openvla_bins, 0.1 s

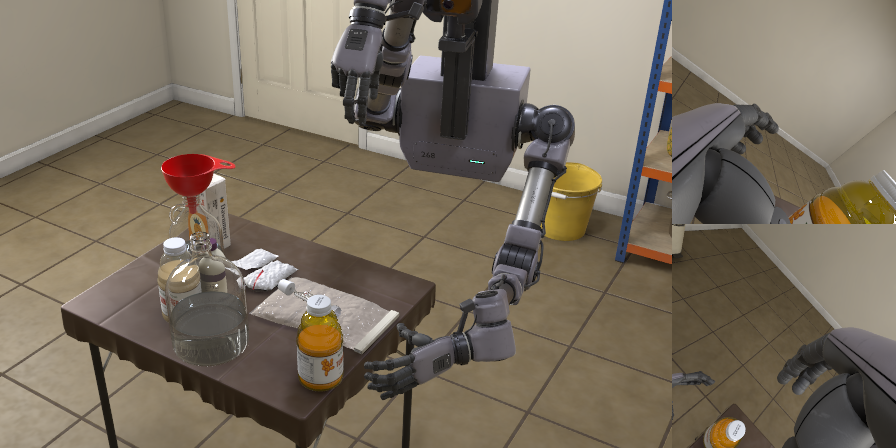R 53 -215 1488, 3 79 61, -34 58 -74, 78, tips 15 0 124, 25 92 126, 5 93 125, -11 39 67, -27 37 59. L 90 243 1618, -88 -10 46, 46 -45 77, 96, tips 15 30 112, 28 -122 113, 5 -125 113, -18 -125 110, -43 -118 90. Base. Camera 1146, -1 -87 -50

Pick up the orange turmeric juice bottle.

122 145 129 130 128 127 159 128 136 128 128 124 129 128 123 128 128 127 127 128 128 126 121 127 131 126 128 128 255 128 128 128 128 128 128 128 128 128 128 128 128 128 128 128 128 128 128
